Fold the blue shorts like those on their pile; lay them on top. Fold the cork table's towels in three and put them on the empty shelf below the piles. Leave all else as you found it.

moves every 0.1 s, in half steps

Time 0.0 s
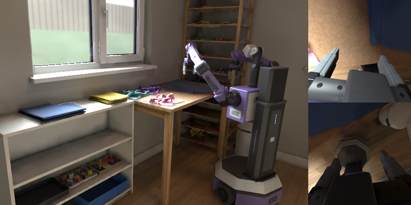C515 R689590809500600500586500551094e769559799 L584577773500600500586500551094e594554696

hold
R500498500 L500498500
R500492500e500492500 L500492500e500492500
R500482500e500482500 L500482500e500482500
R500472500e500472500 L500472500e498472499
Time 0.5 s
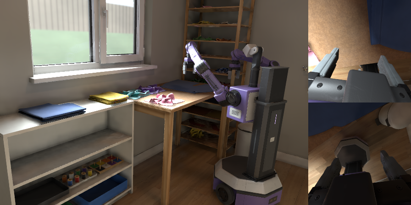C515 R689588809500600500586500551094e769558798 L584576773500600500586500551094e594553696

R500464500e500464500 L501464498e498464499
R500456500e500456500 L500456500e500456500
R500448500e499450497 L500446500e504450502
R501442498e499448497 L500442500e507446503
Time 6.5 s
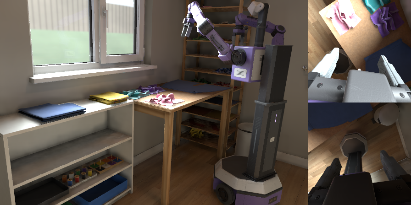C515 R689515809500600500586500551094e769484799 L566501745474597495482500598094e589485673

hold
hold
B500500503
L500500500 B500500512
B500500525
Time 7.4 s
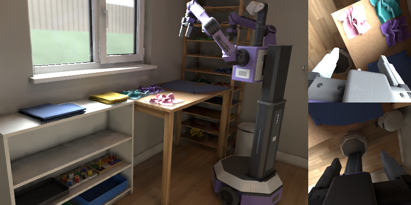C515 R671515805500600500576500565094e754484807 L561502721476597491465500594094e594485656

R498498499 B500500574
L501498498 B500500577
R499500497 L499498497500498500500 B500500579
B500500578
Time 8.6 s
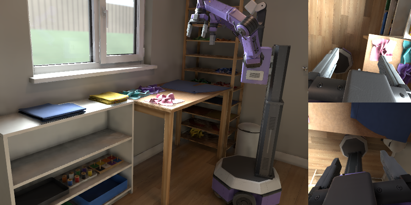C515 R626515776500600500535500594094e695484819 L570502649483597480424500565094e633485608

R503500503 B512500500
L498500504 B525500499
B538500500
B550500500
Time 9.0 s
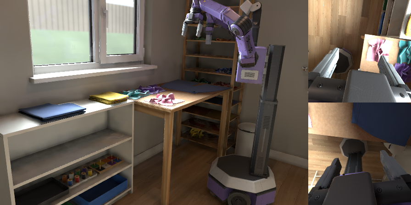C515 R616515781500600500535500594094e687484822 L560501654483597481424500565094e624485611

B558500500
B563500500
B563500500
B561500500
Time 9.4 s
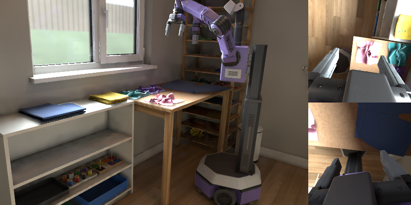C515 R591515790500600500535500594094e662484831 L534502664483597480424500565094e600485620

B555500500
B546500501
B533500501
B519500500
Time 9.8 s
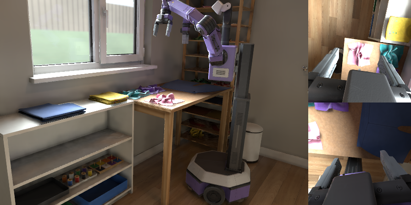C515 R573516797501600500535500594094e644484838 L516502670484597480424501565094e582485627

B507500497
B501500487
B499500470
R501500503 L500500504 B499500452
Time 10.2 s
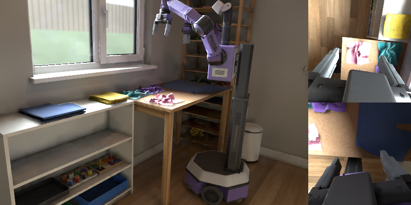C515 R578515800500600500540500592094e646484839 L515501677482597482428500569094e577485631

B500500439
L499500508 B500500433
R503500503 B500500432
L503498499 B500500437
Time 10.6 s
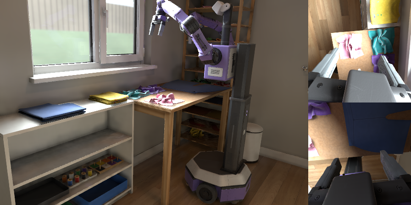C515 R594515814500600500557500582094e668484838 L508501705479597485443500582094e561485646

B500500447
B500500461
R496500498 L497502497 B500500478
hold
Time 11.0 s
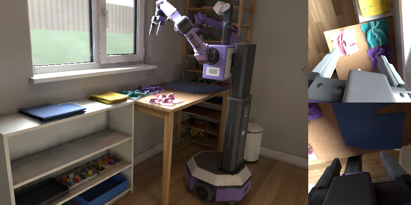C515 R604515819500600500565500576094e682484835 L507501720477597487451500587094e552485658

R497498497 L499500493
hold
hold
hold
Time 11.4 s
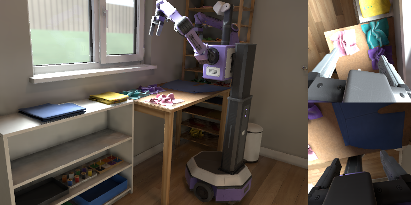C515 R603515818500600500565500576094e682484835 L507502718478597487451500587094e552485657

hold
R500504500 L500504500
R501514498e500516500 L501516498e500516500
R500532500e500532500 L501532498e500532500
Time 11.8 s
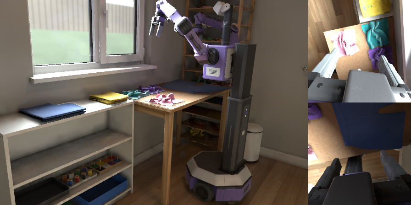C515 R603517818500600500565500576094e682485835 L507503718478597487451500587094e552486657

R500548500e500548500 L500548500e500546500
R499560502e501552503 L499560502e497554497
R500558500e501552503 L499558502e496554498
R500552500e501550503 L500552500e498550499
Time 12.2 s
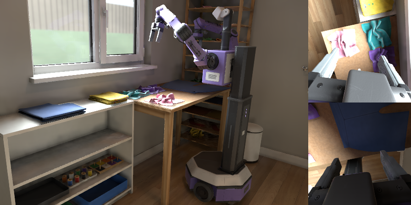C515 R603527818500600500565500576094e682494835 L507514718477597487451500587094e552495657

R501546498e500548500 L500546500e500546500
R500546500e500546500 L501544498e502546501
R500546500e501546498 L500544500e502546501
R500542500e499546497 L500540500e501544503
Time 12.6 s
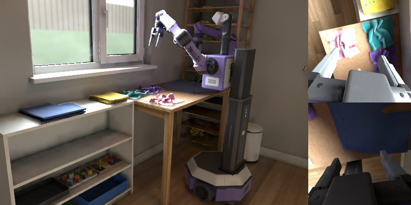C515 R603536818500600500565500576094e682503835 L507522718477597487451500587094e552504657

R500530500e498538495 L500532500e504538506
hold
hold
hold
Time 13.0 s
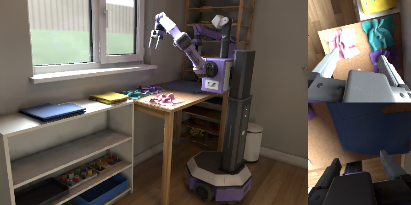C515 R603538818500600500565500576094e682508834 L507525718478597487451500587094e552509657

hold
hold
R490516526504500502497 L509518530499514502497
R482530551505500504495 L519536561501530503495
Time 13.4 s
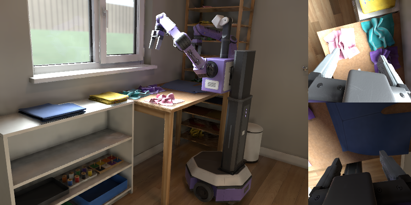C515 R602540821499600501565499576089e682508835 L508527721476596488455500589089e552509658

R475540572507498505500 L526550584500540504500
R473540576508498506497e491534529 L526550588500540504497e458528525
R474540574510498507500e490536528 L525550586500540504500
R474538569510500507497e490536526 L526550584501540503497
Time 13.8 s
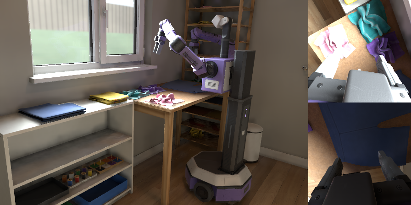C515 R597548834496600506564498577083e680514840 L512536737471596495480499598083e544514662

R474540569508500506500 L526550584503542503500
R473538571508500506500 L526550584502542505500
R474540574508498506500 L526550584502542505500
R473540571508498506495 L526550584500540504495
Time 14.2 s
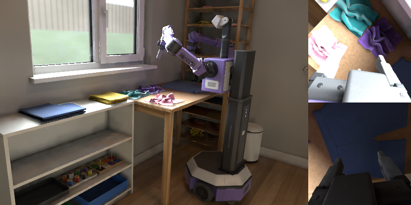C515 R592555848492599511564497577078e678520844 L517545753468595503506499600078e539517669

R473540571508498508500e489534519 L526550584501540503500e474520550
R473538571509500509497e489534519 L525550586500542504497e473524551
R475538572510500507500e488534517 L527550586502542505500e475526552
R473540571510500507500 L525550586502542505500e478526554
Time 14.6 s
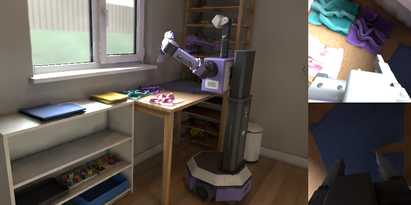C515 R587562861488598516564495577075e676526847 L522555768468594512532499595075e534521679

R473540571508498506500 L526550584503540503500e482526555
R473538571508498506495 L526550584501540503495e484526556
R473538571508498506500 L526550584500542504500e487528560
R475538570509500509500 L526550584500542504500e487532558
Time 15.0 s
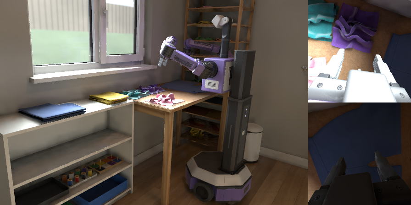C515 R582570874485597520563494577070e672531849 L526564784470593520556500583070e531526690

R487540569509500509500 L521548575503542503500e489536550
R501540566509500510496 L514548567504540502496e488540541
R509540563507498510500 L511546559504540502500e489542535
R512540562507500510500 L511546559504540502500e490544533
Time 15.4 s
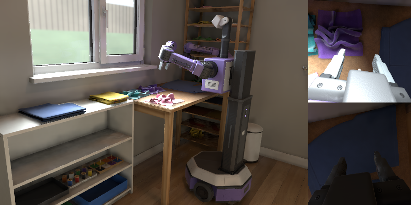C515 R582577887479595525563494577066e673537851 L529573797475592529575500566066e529533698

R512540562507500510500 L512546558504542502500
R512542562507500510496 L509548559502540501496
R514540563507500510500 L510548557502540501500
R514540563508500508500 L509548559502540501500
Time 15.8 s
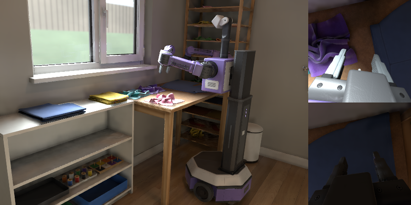C515 R584585898474592529564494577062e676541853 L531582807483592535590500544062e528540705

R514542563508500508500 L512546558504540502500e501546538
R512542562507498510496 L512546558504540502496e504548541
R512542562507498510500 L510548557504540502500e506548540
R511540564507500510500 L509548559502540501500e512544547
